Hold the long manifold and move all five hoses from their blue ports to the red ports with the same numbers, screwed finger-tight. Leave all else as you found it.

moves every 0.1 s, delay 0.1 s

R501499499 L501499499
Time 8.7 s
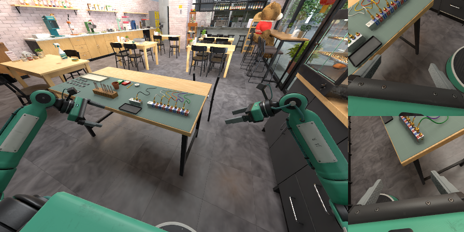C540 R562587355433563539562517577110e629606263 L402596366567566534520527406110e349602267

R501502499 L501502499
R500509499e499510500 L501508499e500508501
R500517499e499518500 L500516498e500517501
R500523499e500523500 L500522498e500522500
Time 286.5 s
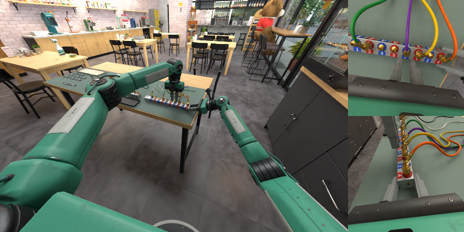C540 R522615406414537536539500592035e586613296 L500607410500600498592500460018e432557347

L502510506500499500500
L503506507
L503503506
L502501505
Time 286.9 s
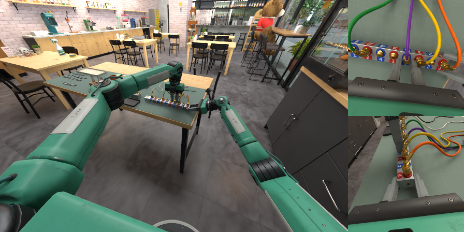C540 R522615406414537536539500592035e586613296 L501611413500600498592500461021e436558347

hold
hold
hold
L500499499501500500491
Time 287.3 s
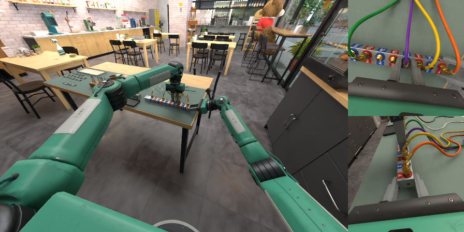C540 R522615406414537536539500592035e586613296 L501611415500600498592500461021e437559347

hold
L500499499
L500499499500496500493
L500499499500477500500
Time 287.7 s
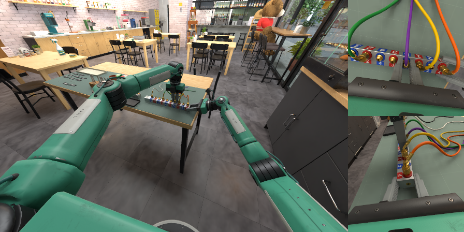C540 R522615406414537536539500592035e586613296 L501611415500600499593500463015e437559347

L500499499500456500493
L500499499500447500500
L500499498500448500510
L500499498500468500503
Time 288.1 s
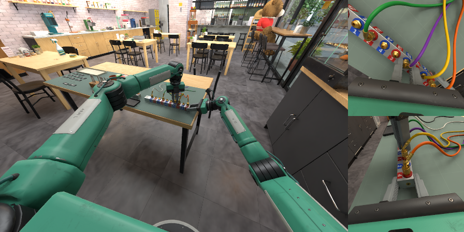C540 R522615406414537536539500592035e586613296 L501611415500600499595500532015e437559347

L500499498500489500500
L500499498500498500500
L500499498500503500500
L500499498500523500500
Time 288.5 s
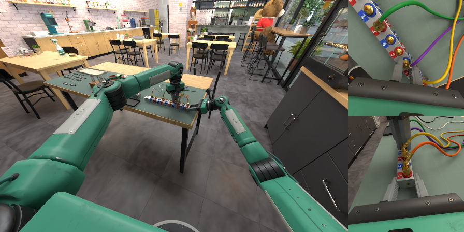C540 R522615406414537536539500592035e586613296 L501611415500600499592500540018e437559347

L500499499500545500500
L500499499500554500500
L500499499500555500500
L499499499500555500500
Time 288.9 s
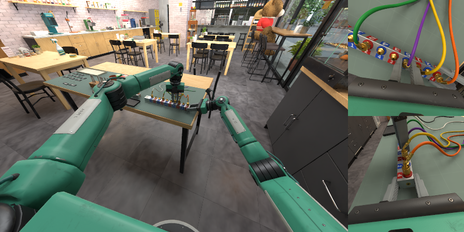C540 R522615406414537536539500592035e586613296 L501611415500600499595500468018e438559347

L500499499500556500500
L500499499500556500500
L500499498500547500492
L500499498500508500500
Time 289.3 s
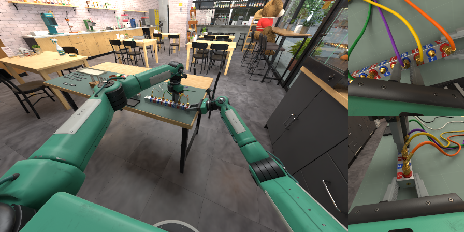C540 R522615406414537536539500592035e586613296 L501611415499600499543499410015e438559347

L500499499500468500493
L500499499500449500500
L500499499501444500500
L500499499501443500500
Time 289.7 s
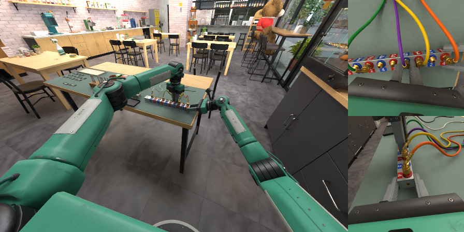C540 R522615406414537536539500592035e586613296 L501611415500600499588500453015e438559347

L500499499500445500500
L500499499500445500500
L500499499500448500510
L500499499500468500503
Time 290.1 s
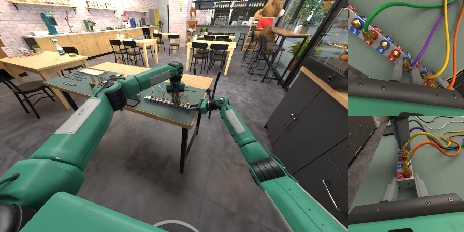C540 R522615406414537536539500592035e586613296 L501611415500600499595500533024e438559347

L500499498500489500500
hold
L500498499500504500500
L500499499500523500500
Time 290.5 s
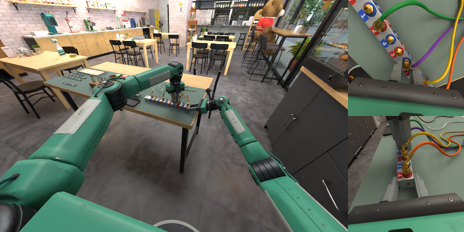C540 R522615406414537536539500592035e586613296 L501611415500600498592501540018e438559347

L500499499501544500500
L499499499501554500500
L500498498500555500500
L500498498500556500500
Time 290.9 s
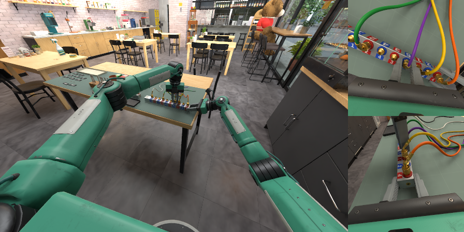C540 R522615406414537536539500592035e586613296 L501611415500600499595500468018e437559347

L500499499500556500500
L500499499500556500500
L501499498500548500492
L500499498500509500500
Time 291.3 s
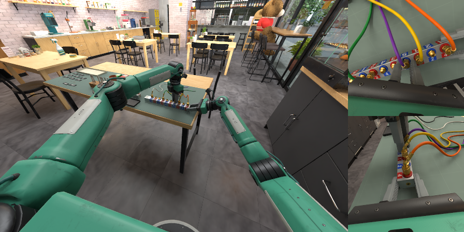C540 R522615406414537536539500592035e586613296 L501611415500600499543499410015e438559347

L500499499500467500500
L500499499500448500500
L500499499500444500493
L500499499500445500500
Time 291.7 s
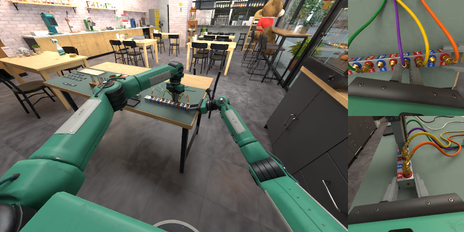C540 R522615406414537536539500592035e586613296 L501611415500600498588499453015e438559347

L500499499500445500500
L500499499500444500500
L500499499500448500510
L500499499500468500503
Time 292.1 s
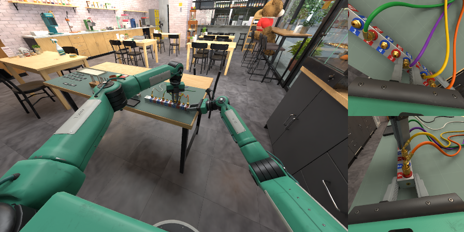C540 R522615406414537536539500592035e586613296 L501611415500600499595500532024e438559347

L500499499500488500500
L500499498
L500499498500504500500
L500499499500523500500
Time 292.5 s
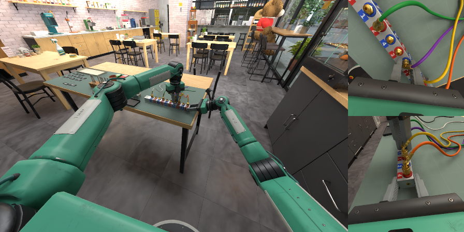C540 R522615406414537536539500592035e586613296 L501611415500600499592500540018e437559347

L500499499500544500500
L500498498501554500500
L500498498501556500500
L499499499500556500500
